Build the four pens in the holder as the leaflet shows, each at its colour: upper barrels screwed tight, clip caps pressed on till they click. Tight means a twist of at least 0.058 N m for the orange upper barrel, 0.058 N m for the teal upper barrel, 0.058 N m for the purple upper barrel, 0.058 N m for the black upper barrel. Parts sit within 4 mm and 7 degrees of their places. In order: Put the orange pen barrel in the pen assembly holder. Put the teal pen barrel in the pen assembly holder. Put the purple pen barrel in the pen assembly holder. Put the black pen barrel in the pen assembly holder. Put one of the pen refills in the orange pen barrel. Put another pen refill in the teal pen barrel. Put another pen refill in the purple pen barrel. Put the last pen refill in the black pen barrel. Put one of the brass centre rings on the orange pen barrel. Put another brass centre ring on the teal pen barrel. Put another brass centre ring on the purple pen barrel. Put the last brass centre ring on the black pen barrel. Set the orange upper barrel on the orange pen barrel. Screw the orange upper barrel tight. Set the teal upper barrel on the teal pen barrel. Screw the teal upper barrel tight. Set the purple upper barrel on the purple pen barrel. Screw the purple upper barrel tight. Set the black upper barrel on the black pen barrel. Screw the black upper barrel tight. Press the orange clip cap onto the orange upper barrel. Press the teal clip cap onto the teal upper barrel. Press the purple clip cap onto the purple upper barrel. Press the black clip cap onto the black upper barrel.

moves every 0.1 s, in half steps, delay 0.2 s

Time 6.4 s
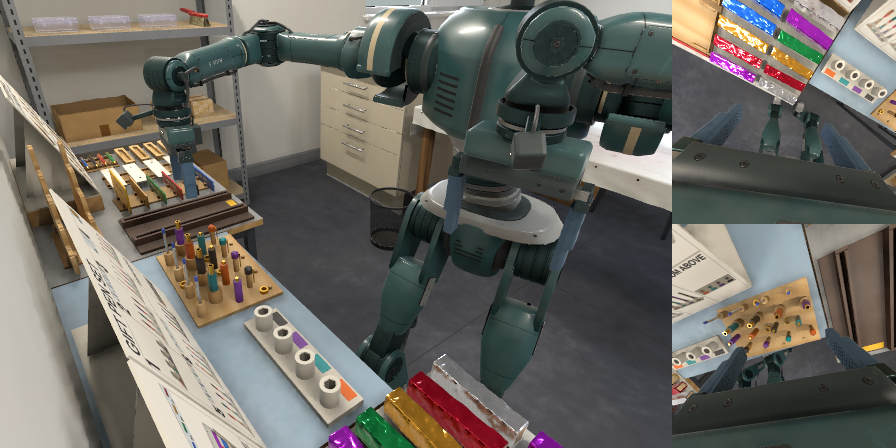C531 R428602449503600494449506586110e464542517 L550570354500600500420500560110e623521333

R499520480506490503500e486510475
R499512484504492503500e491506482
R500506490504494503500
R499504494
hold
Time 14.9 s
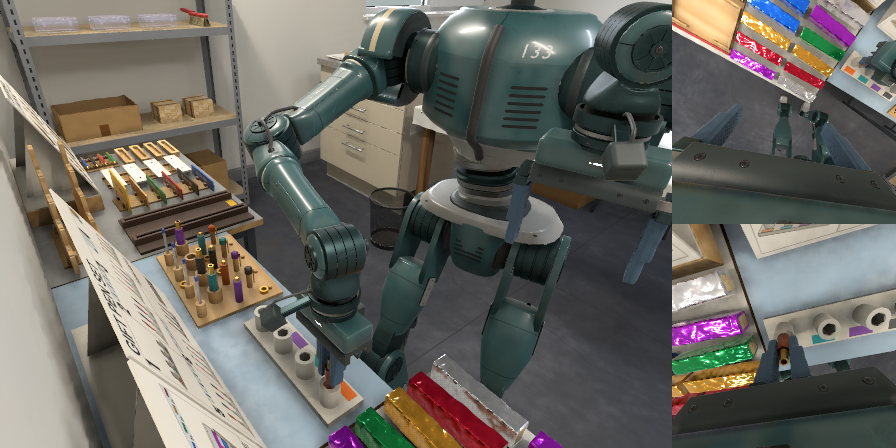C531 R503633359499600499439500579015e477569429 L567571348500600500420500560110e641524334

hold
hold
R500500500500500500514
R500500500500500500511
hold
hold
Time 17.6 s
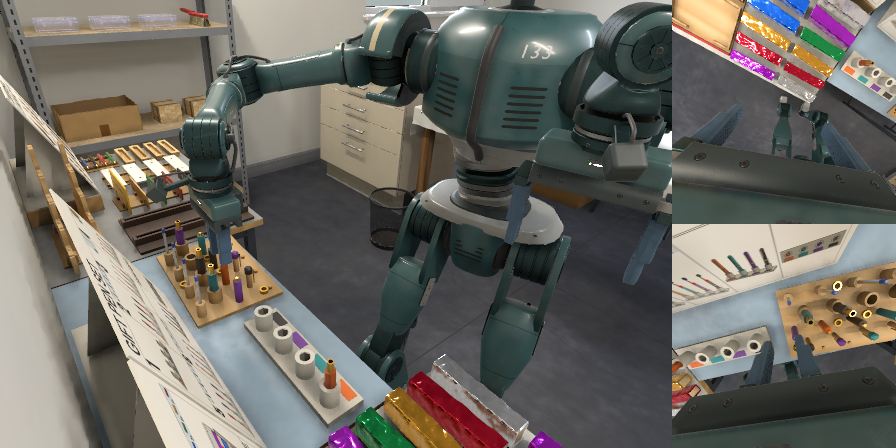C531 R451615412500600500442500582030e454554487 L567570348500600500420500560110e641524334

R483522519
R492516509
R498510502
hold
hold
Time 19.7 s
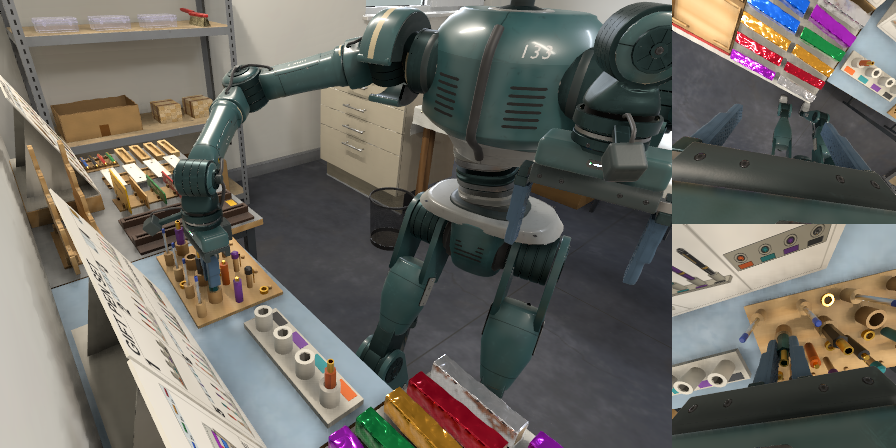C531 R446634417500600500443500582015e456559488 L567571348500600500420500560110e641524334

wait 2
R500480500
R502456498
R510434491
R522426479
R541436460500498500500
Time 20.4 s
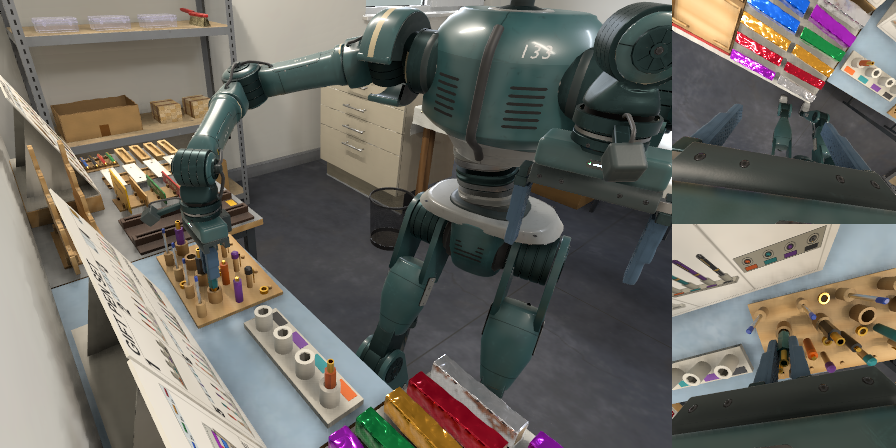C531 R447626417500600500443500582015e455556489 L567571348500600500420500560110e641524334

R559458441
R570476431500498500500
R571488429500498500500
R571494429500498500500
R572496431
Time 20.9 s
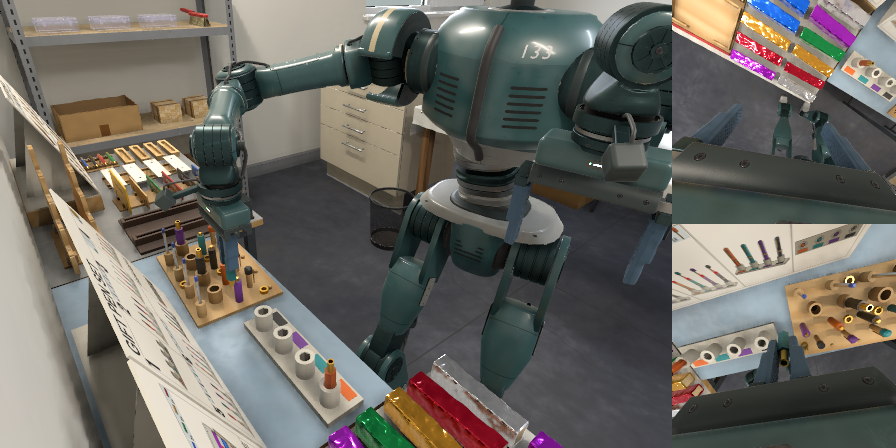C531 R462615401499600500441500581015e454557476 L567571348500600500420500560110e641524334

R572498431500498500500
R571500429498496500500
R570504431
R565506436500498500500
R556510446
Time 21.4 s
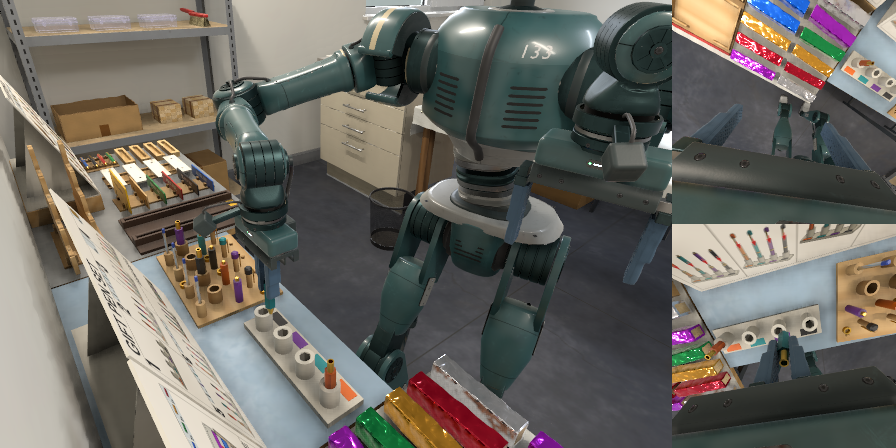C531 R482615382500600500440500580015e459561454 L567571348500600500420500560110e641524334

R544514457
R529518470
R517520483
R507516493
R500508498
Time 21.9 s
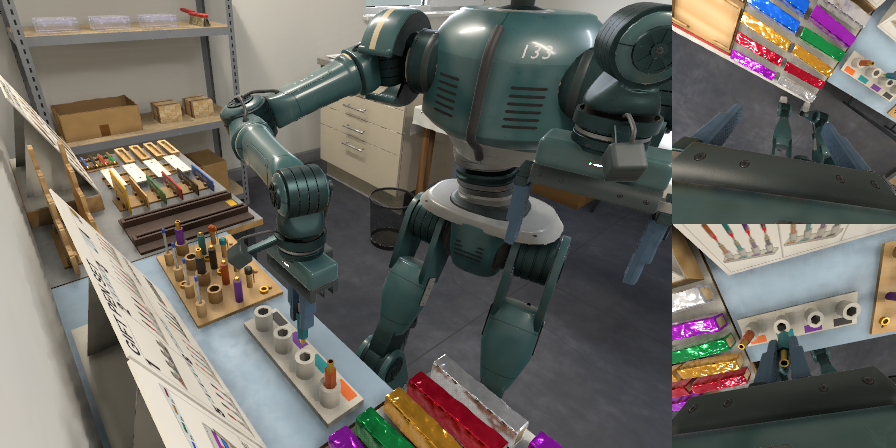C531 R493619372499600500439500579015e465564442 L567571348500600500420500560110e641524334

R500504502
R500502502
hold
hold
R500512500
R500526500
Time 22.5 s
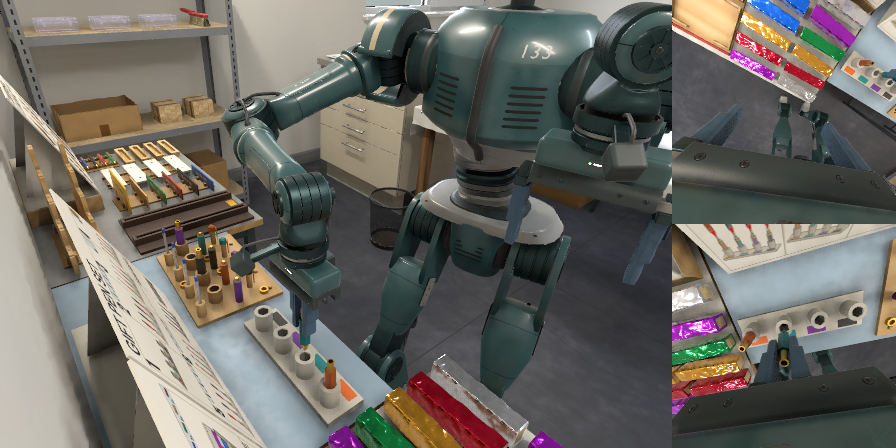C531 R493620372499600500439500579015e466564442 L567571348500600500420500560110e641524334

R500536500
R500538500
R500538500
R500536502
R500528502
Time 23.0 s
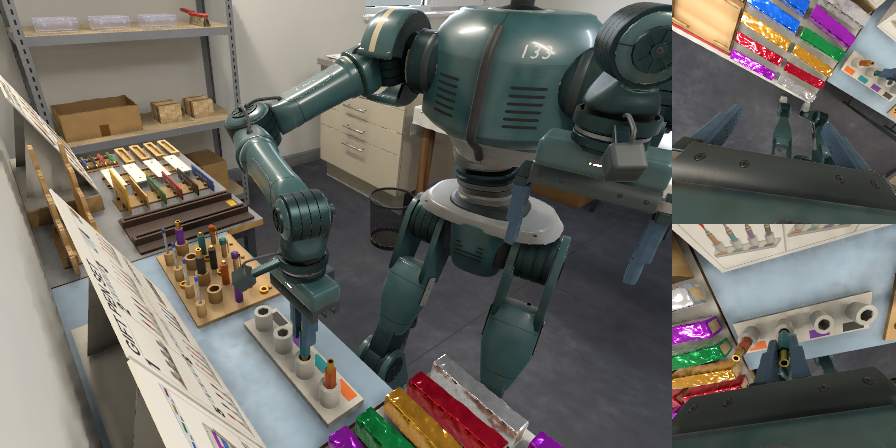C531 R493629372500600500439500579015e467568442 L567571348500600500420500560110e641524334

R500516500
hold
hold
R500500500
hold
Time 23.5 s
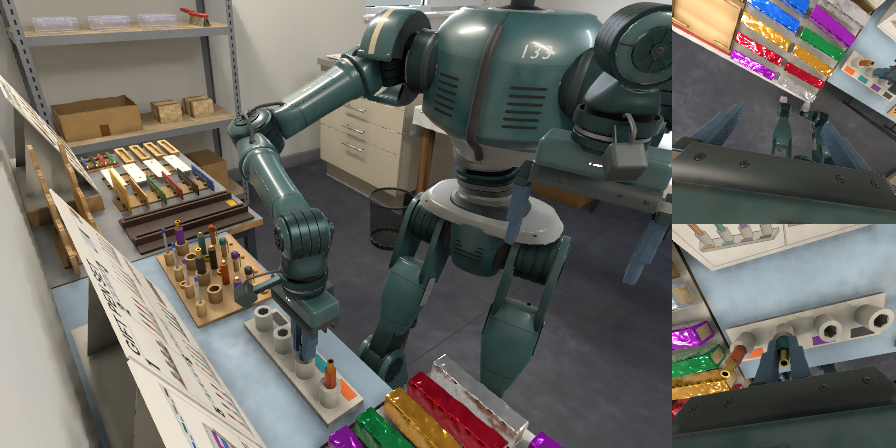C531 R493634372500600500439500579015e468570442 L567571348500600500420500560110e641524334

R500500500500500500514
R500500500500500500511
hold
hold
hold
hold
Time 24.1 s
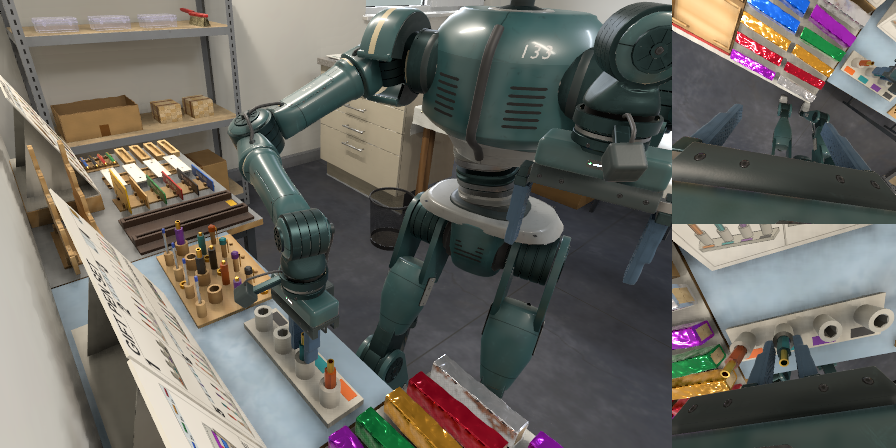C531 R493634372500600500439500579026e468570442 L567571348500600500420500560110e641524334

R500478500
R500452500500500500504
R497424504
R490412512
R470426536
R447450560
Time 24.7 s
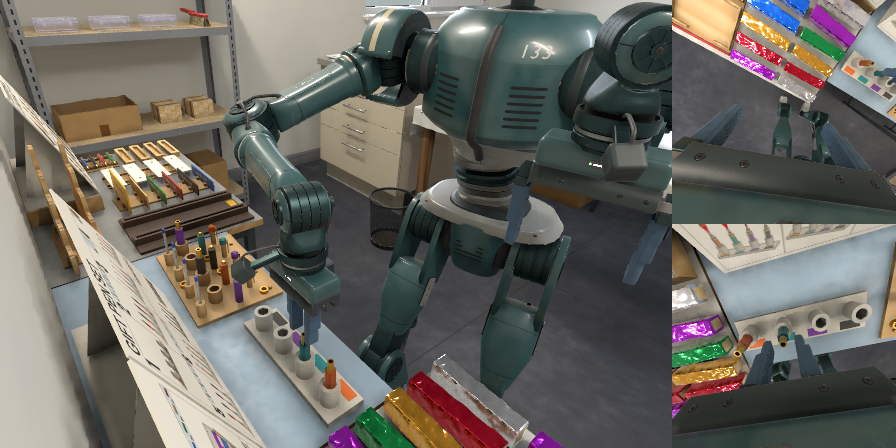C531 R492619373499600500439500579030e464563443 L567571348500600500420500560110e641524334

R435474576500502498500
R432488580
R432498582
R432502580
R430502582502502500500
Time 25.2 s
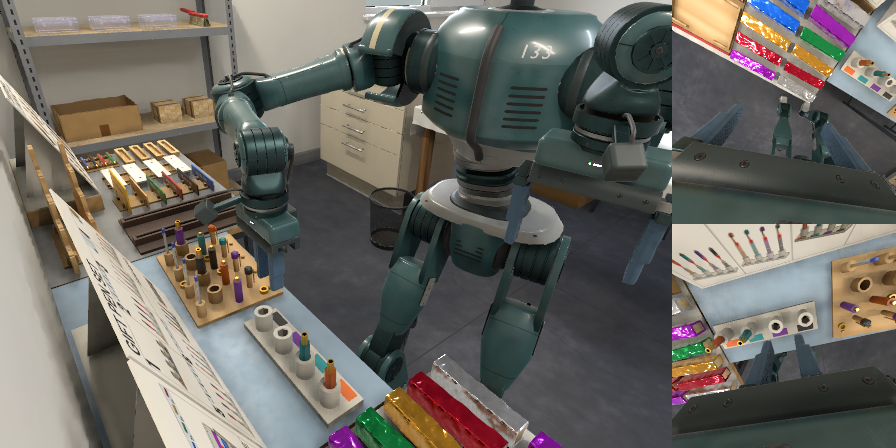C531 R475611393500600499440501580030e456558465 L567571348500600500420500560110e641524334

R430504582
R430504580
R430504580
R430504582500502500500
R432504582
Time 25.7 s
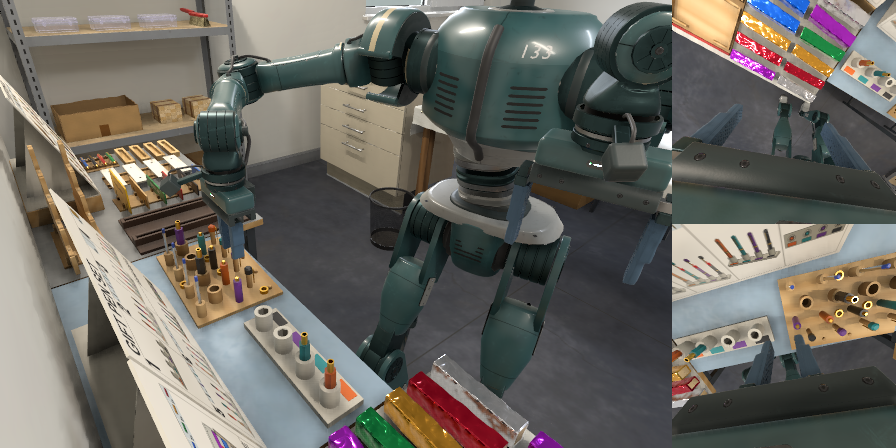C531 R455612415500600500441500580030e455553490 L567571348500600500420500560110e641524334

R432504580
R430504580502502500500
R430504582
R432504580500502500500
R432508578
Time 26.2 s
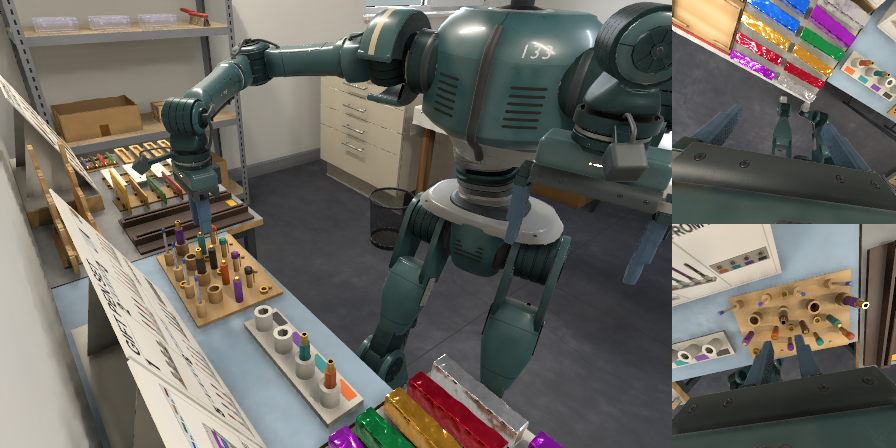C531 R436613437500600500442500581030e459547507 L567571348500600500420500560110e641524334

R433512576
R444516566
R457518554
R470520534
R483522517
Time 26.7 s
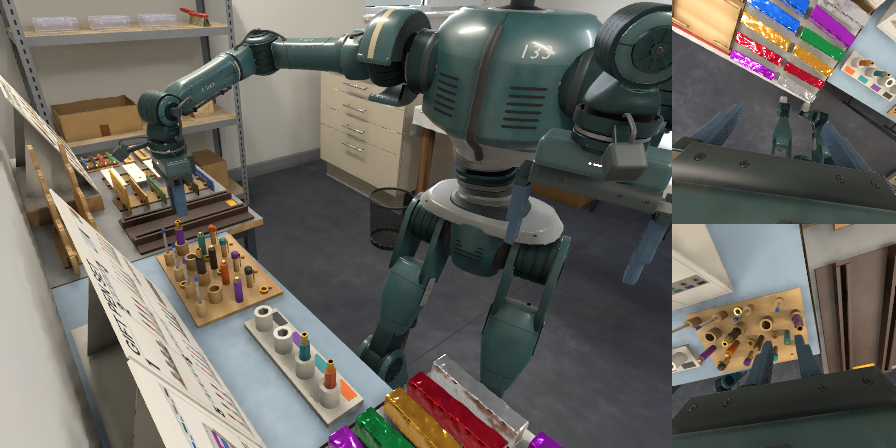C531 R420617455501600500442501582030e462544514 L567571348500600500420500560110e641524334

R493516507
R500510502
hold
hold
hold
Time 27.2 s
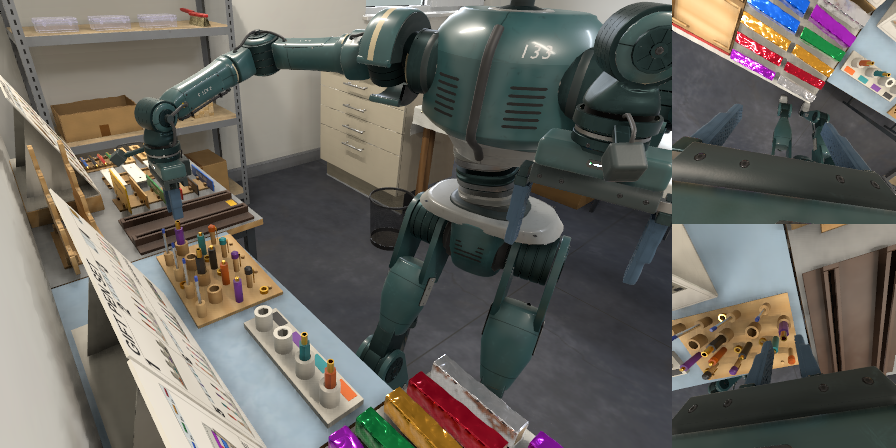C531 R418620458500600500442500582030e462545514 L567571348500600500420500560110e641524334

R500518500
R500540500
R500554500
R500556502
R500544500
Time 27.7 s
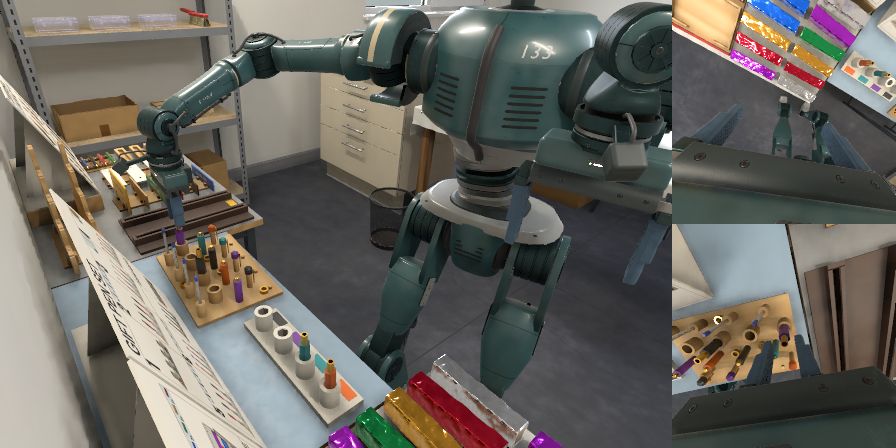C531 R418628458501600500442500582030e461547512 L567571348500600500420500560110e641524334

R500526500
R500510500
hold
hold
R500500500500502500470
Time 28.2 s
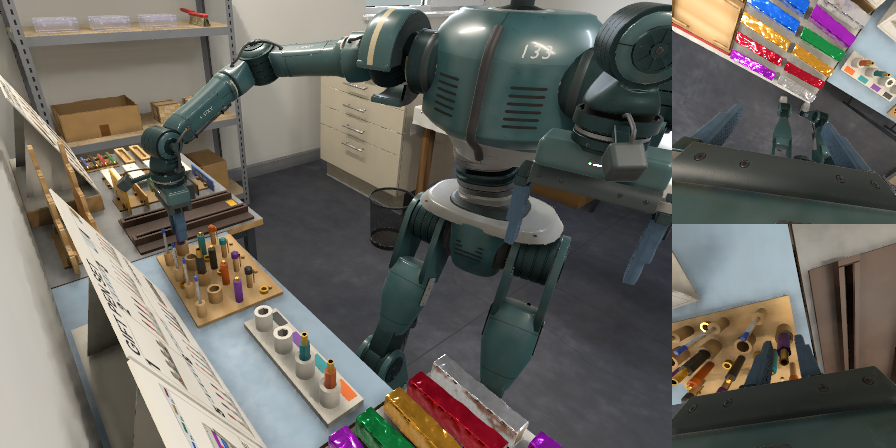C531 R418634458500600500442500582030e461549511 L567571348500600500420500560110e641524334

hold
hold
hold
hold
hold
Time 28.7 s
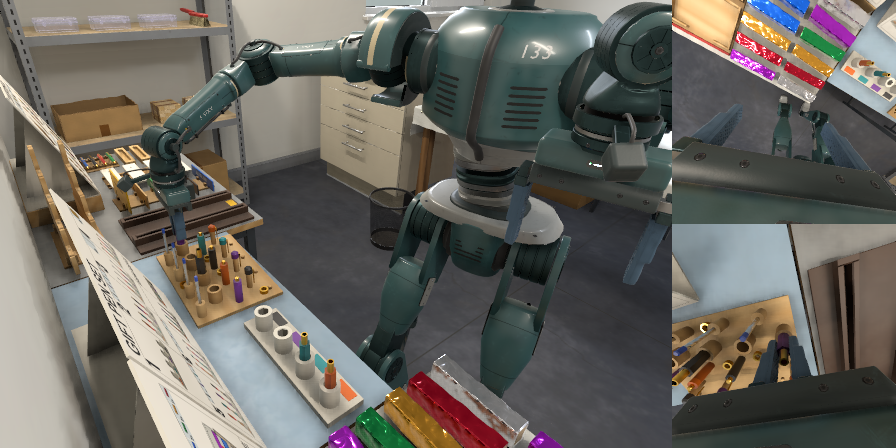C531 R418634458500600500443500582015e461549511 L567571348500600500420500560110e641524334

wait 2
R500478500
R502454500
R505430495
R512414486500498500500
R530424464
R548440445
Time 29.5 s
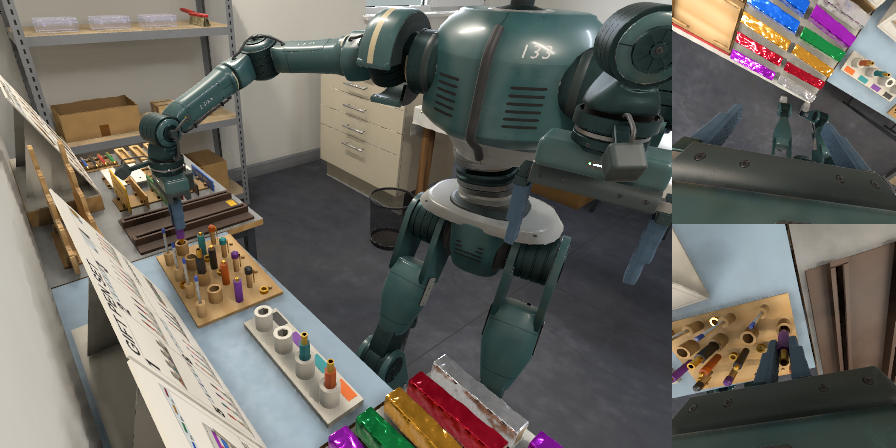C531 R419623457500600500443500582015e462545514 L567571348500600500420500560110e641524334

R558462431
R565478424500498500500e485506471
R565494424
R568500422
R570504422500498498500
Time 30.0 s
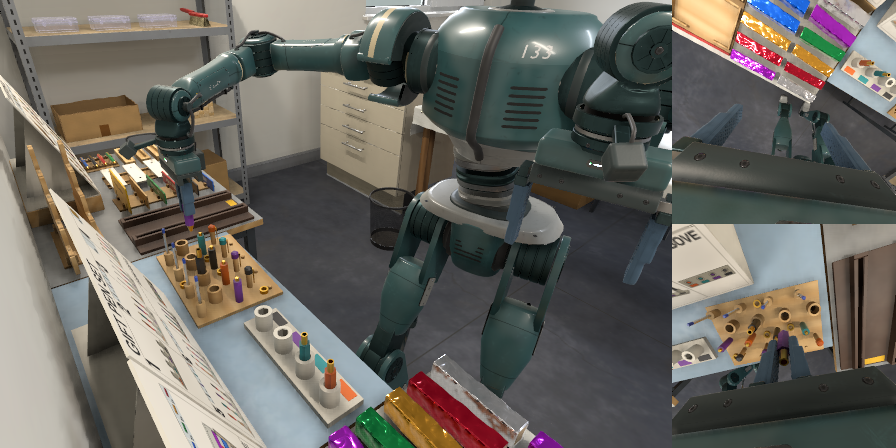C531 R433610441499600500442500581015e459546508 L567570348500600500420500560110e641524334

R568504422
R568506422
R568506422498498500500
R568504422
R567504424500498500500e491516419
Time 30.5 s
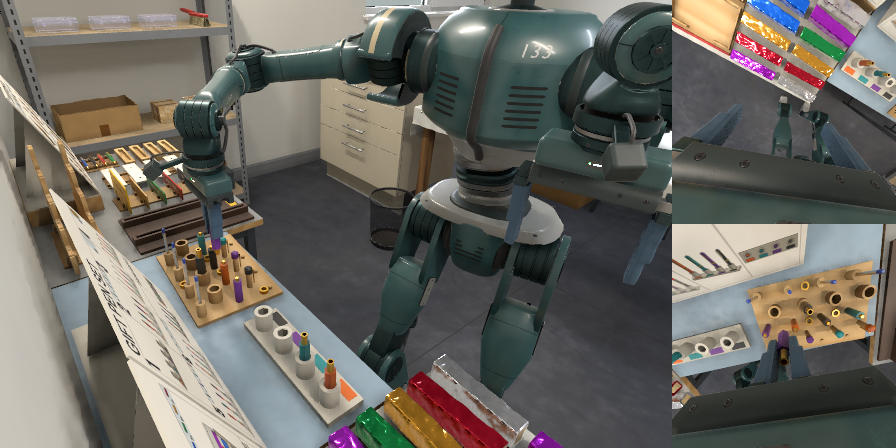C531 R452612420500600500441500581015e455553492 L567571348500600500420500560110e641524334

R567506424
R568506422
R565510426498498500500
R560514431
R553516440
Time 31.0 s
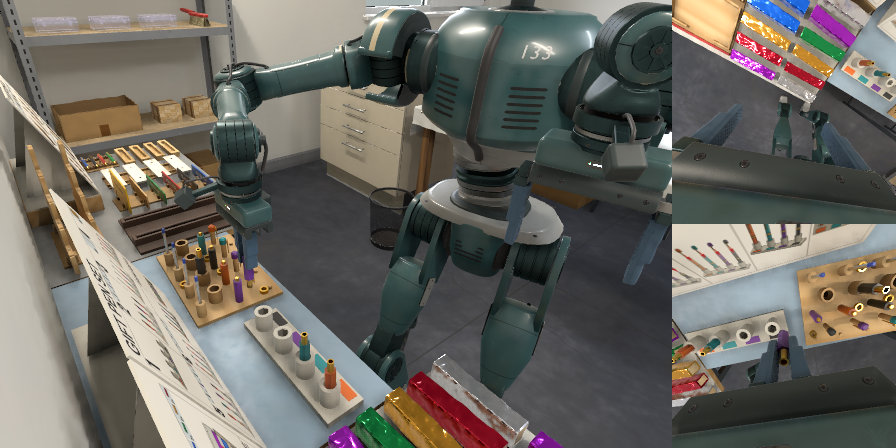C531 R471613399500600500440500580015e455558469 L567571348500600500420500560110e641524334

R543518450
R528520468
R517522483
R505516493
R500508498
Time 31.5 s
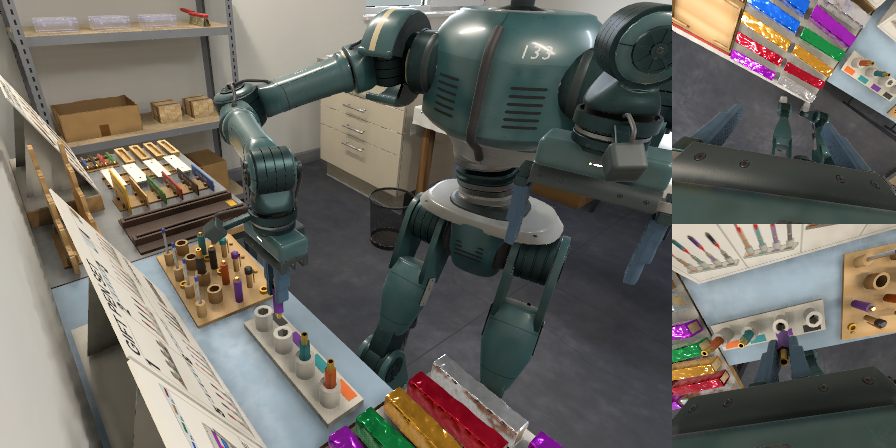C531 R482618386500600500439500579015e459562456 L567571348500600500420500560110e641524334

hold
hold
R500500502
hold
hold
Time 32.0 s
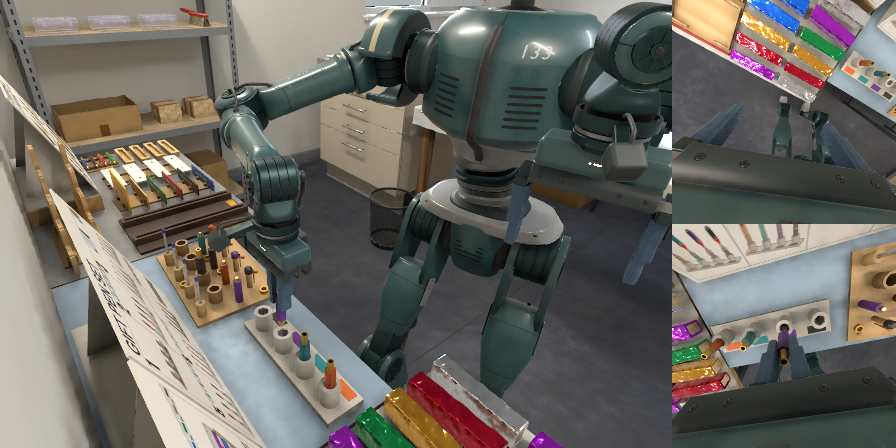C531 R483620385500600499439500579015e459563456 L567571348500600500420500560110e641524334

R500500500502500500500
R500508500
R502520500
R502532500
R500538500
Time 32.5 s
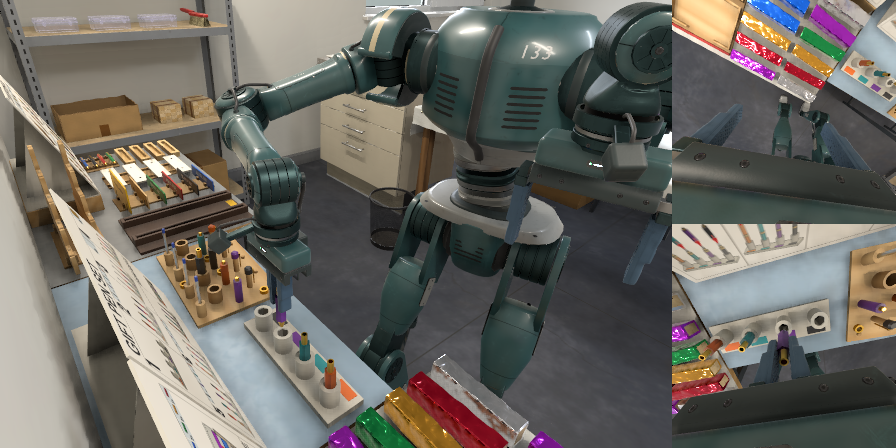C531 R483622385500600500439500579015e459564456 L567571348500600500420500560110e641524334

R500538500
R500538500498500500500
R500532500
R500520500
R500510500
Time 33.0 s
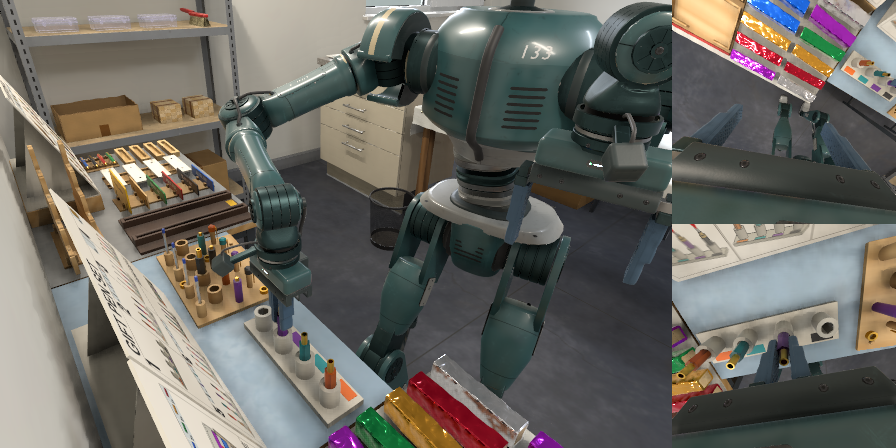C531 R483632385500600500439500579015e461568456 L567571348500600500420500560110e641524334

hold
hold
R500500500500500500514
R500500500500500500511
hold
hold
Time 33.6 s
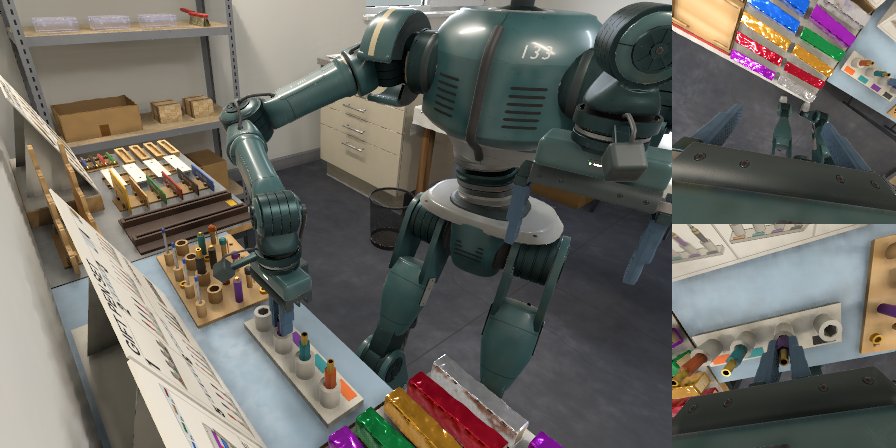C531 R483633385500600500439500579022e461568456 L567571348500600500420500560110e641524334

hold
hold
R500480500
R500454500500500500504
R497426504
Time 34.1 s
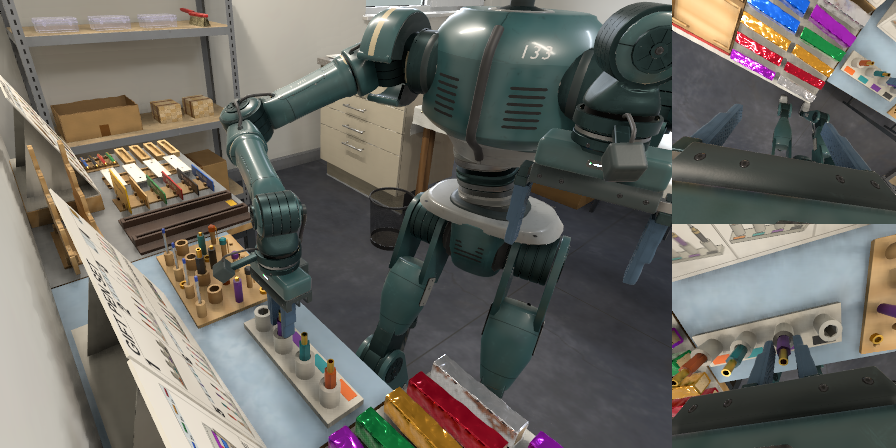C531 R483633385500600500439500579026e461568456 L567571348500600500420500560110e641524334

R490414511
R468426531
R446450556500502500500
R432472570
R427488573502502500500
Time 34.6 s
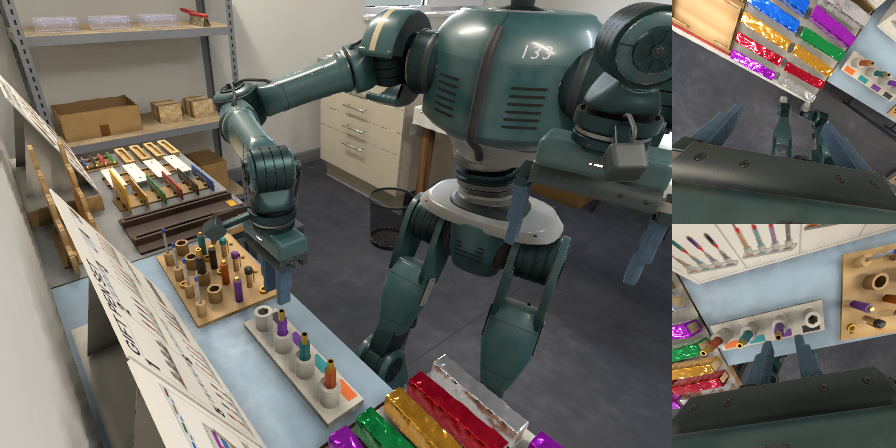C531 R478614390500600499439500579030e456559464 L567571348500600500420500560110e641524334

R427500573502502498500
R427504573
R427506575500504500500
R425508575
R429512571502502500500
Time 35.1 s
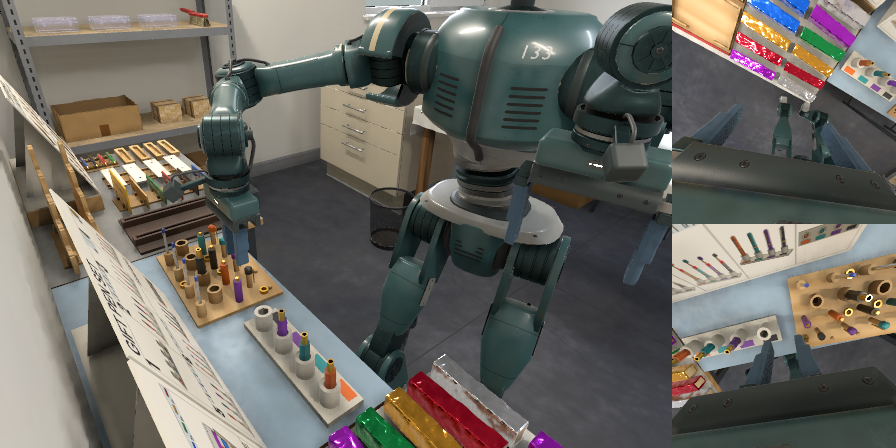C531 R458612410500600500441500581030e454554487 L567571348500600500420500560110e641524334

R432516568502502500500
R441518559
R454520547
R468520531
R483522517
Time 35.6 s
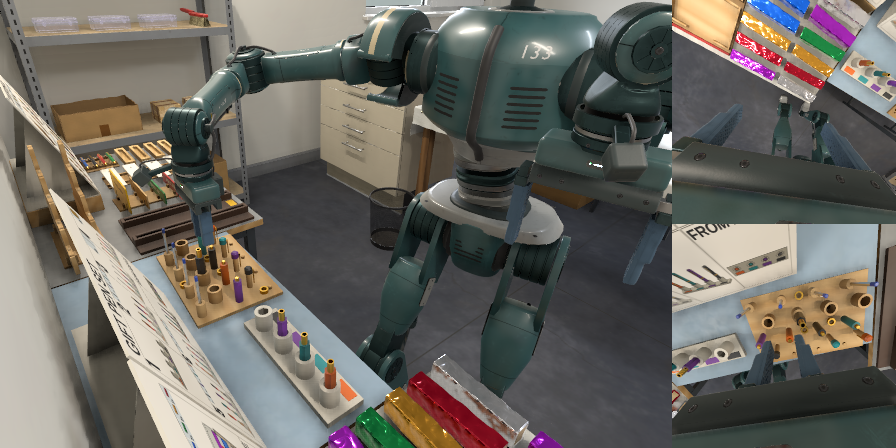C531 R440616428500600500443500582030e457550500 L567571348500600500420500560110e641524334

R493516507
R498510502
hold
hold
hold
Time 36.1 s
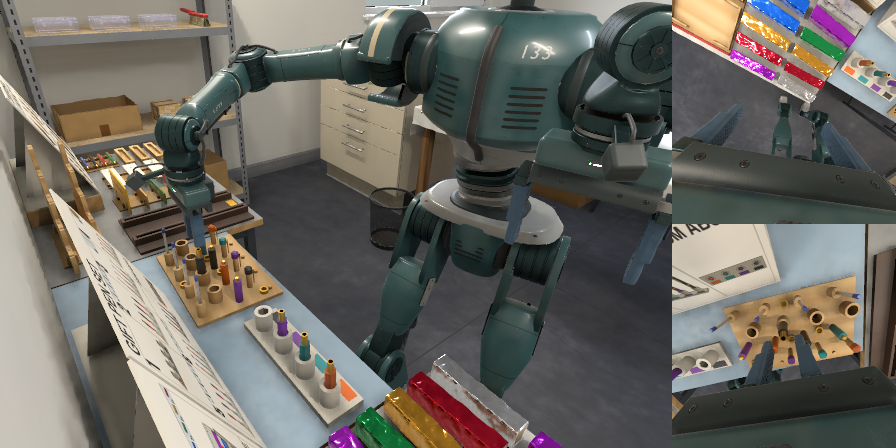C531 R436620431500600500443500582030e457551501 L567571348500600500420500560110e641524334

R500518500
R500540500
R500556500
R500558498
R500544498
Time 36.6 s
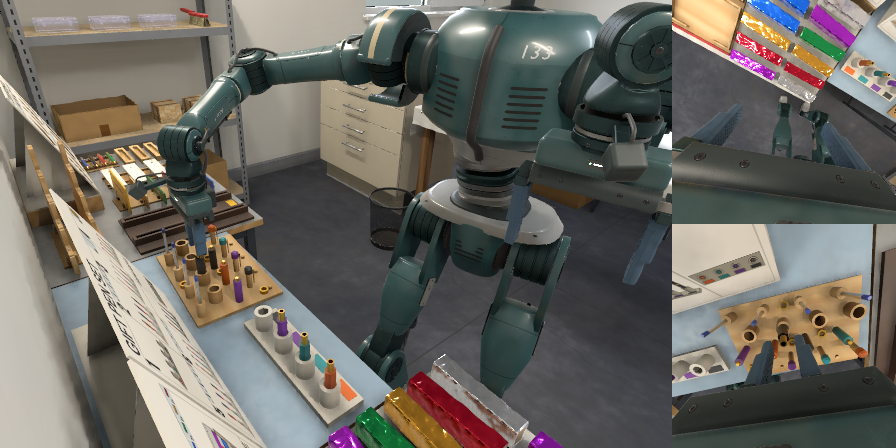C531 R436628431500600500443500582030e457553500 L567571348500600500420500560110e641524334

R500526502
R500510500
hold
hold
R500498500500500500470
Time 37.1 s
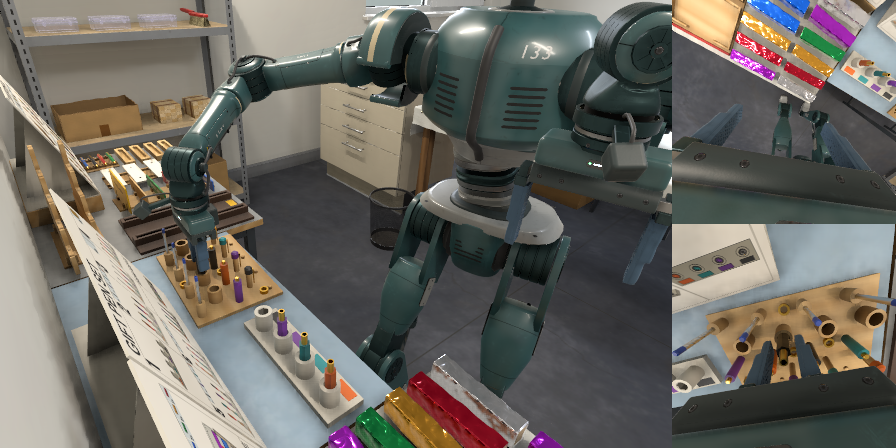C531 R436634431500600500443500582030e457556498 L567571348500600500420500560110e641524334

hold
R500500500
hold
hold
hold
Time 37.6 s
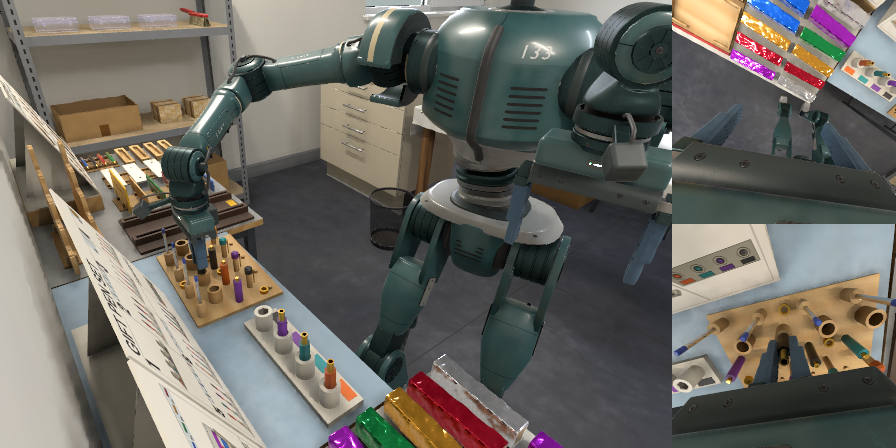C531 R436634431500600500443500582015e457556498 L567571348500600500420500560110e641524334

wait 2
R500478500
R502452498
R512428488
R528420476500498500500
R550436456
R567462436500498500500e489504458
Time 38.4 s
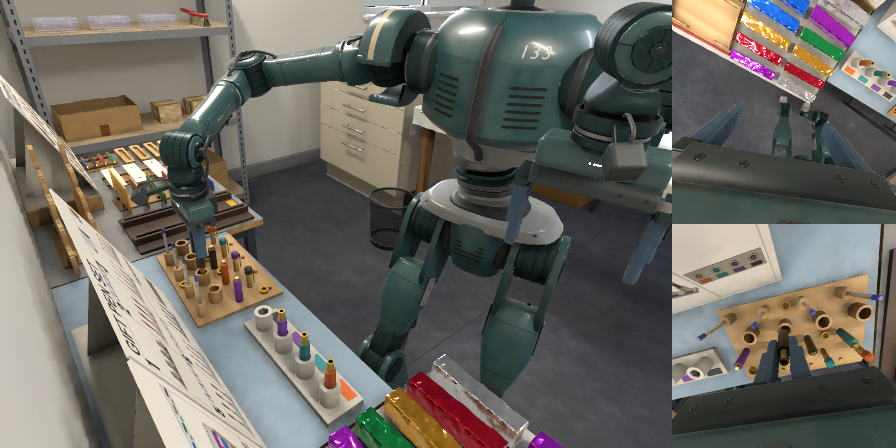C531 R438622429500600500442500582015e457552500 L567571348500600500420500560110e641524334

R577480428500496500500e487508443
R579490426
R581498428500498498500
R577502430500498498500
R565510440500496500500
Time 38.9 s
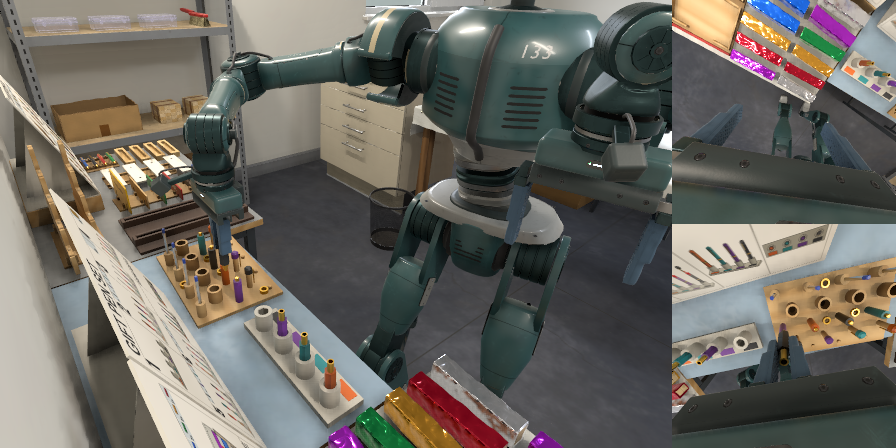C531 R458614412500600500440500580015e454555484 L567571348500600500420500560110e641524334

R553516452
R535520469
R519522483
R508516491
R503508496
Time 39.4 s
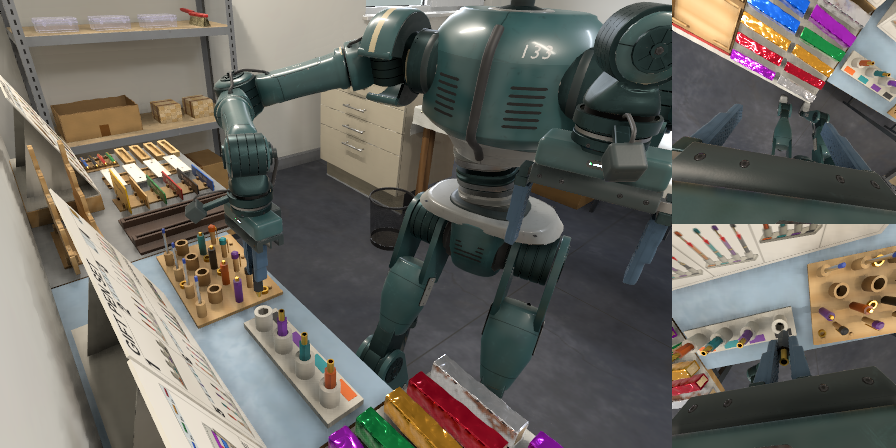C531 R472618399500600501439499579015e456560471 L567571348500600500420500560110e641524334

R500504500
hold
hold
hold
R500514500
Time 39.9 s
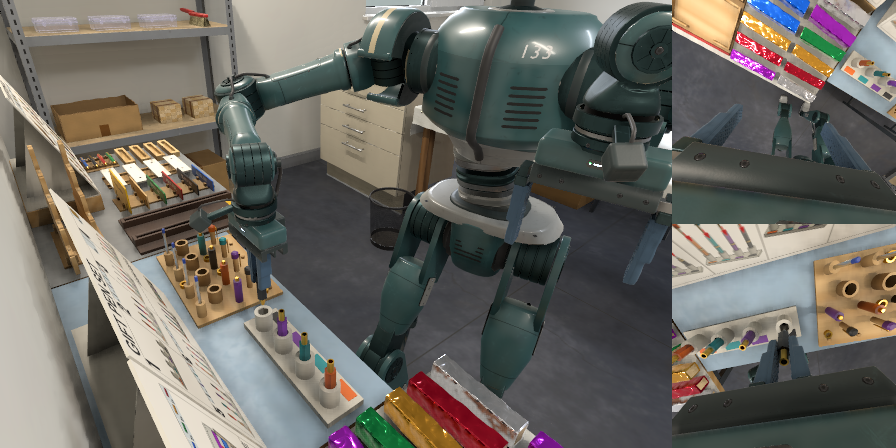C531 R473620398500600500439500579015e456561471 L567571348500600500420500560110e641524334

R500528500
R500536500498500500500
R500536500
R500538500
R500536500
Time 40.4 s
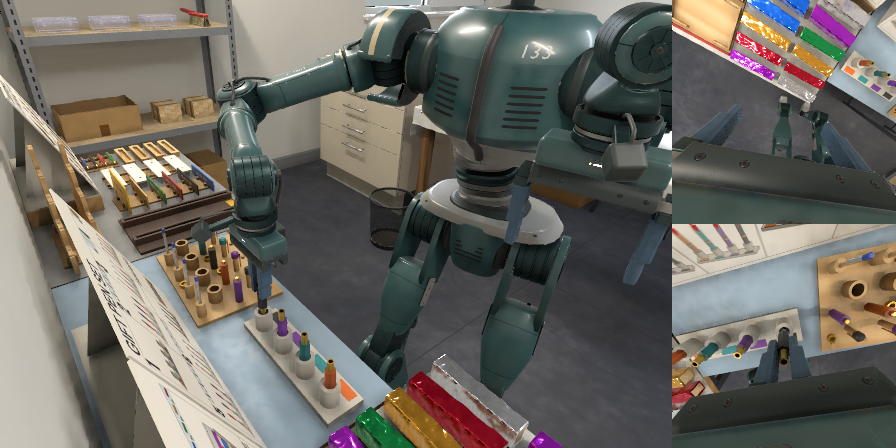C531 R473627398500600500439500579015e457563471 L567571348500600500420500560110e641524334

R500526500
R500516500
hold
hold
R500500500500500500515
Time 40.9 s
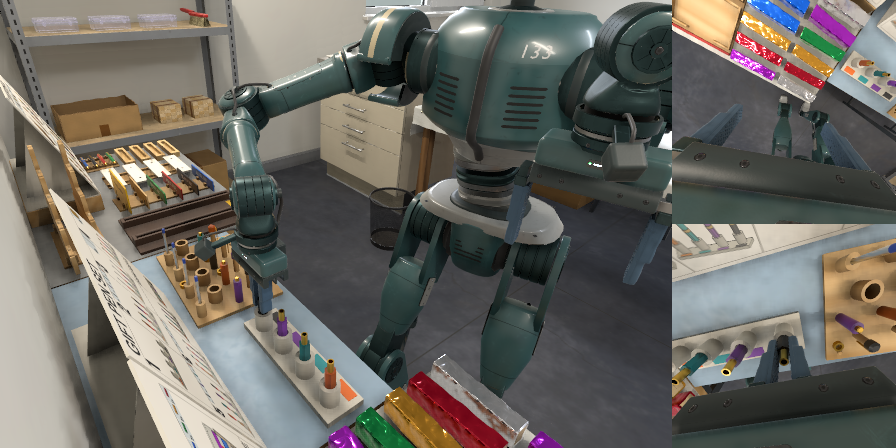C531 R473633398500600500439500579015e457566471 L567570348500600500420500560110e641524334

R500500500500500500511
hold
hold
hold
hold
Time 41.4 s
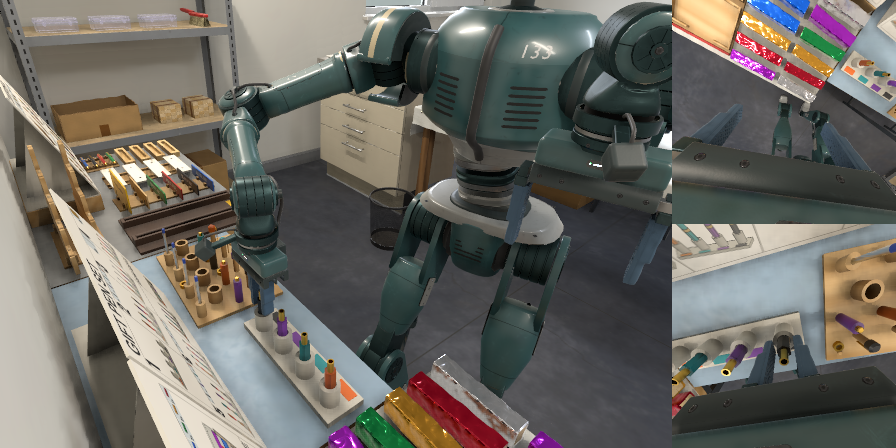C531 R473633398500600500439500579026e457566471 L567571348500600500420500560110e641524334

hold
R500478500
R498452502500500500494
R493426503500502500500
R483412503
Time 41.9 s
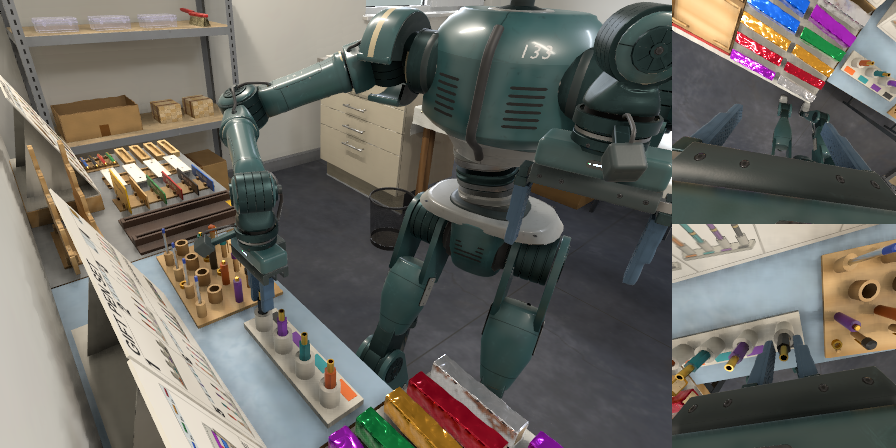C531 R473628398500600499439500579026e457564471 L567571348500600500420500560110e641524334

R451424512502504500500
R423450522502504500500
R406482527500504500500
R404506527500504500500
R417522523
